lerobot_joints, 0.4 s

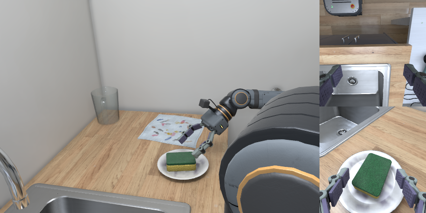R joints -5 54 108 81 -45 147, 555 -287 70, 66 50 -56, 60 -80 0, 85. L joints -2 134 119 129 -68 22, 402 337 236, 0 0 -100, 0 100 0, 106. Torso joints 749. Camera 440 455 546, 24 -88 -40, -97 -24 -6
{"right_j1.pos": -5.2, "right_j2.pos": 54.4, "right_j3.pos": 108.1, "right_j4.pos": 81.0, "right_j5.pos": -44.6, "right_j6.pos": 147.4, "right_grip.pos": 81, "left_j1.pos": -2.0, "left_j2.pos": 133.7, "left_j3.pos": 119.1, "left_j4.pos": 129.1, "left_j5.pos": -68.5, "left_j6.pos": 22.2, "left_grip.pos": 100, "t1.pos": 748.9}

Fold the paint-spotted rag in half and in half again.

{"right_j1.pos": 18.6, "right_j2.pos": 43.1, "right_j3.pos": 100.4, "right_j4.pos": 56.9, "right_j5.pos": -92.4, "right_j6.pos": 153.4, "right_grip.pos": 28, "left_j1.pos": -2.1, "left_j2.pos": 133.8, "left_j3.pos": 119.1, "left_j4.pos": 129.2, "left_j5.pos": -68.4, "left_j6.pos": 22.1, "left_grip.pos": 100, "t1.pos": 748.8}
